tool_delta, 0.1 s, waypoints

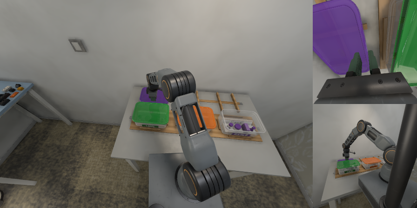R -20 657 567, 0 100 0, -11 0 -99, 21. Base. Head -2 52. Camera 724, 0 79 61, 100 0 0

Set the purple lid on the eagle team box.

R501500529500500500500 B500500500 E499500
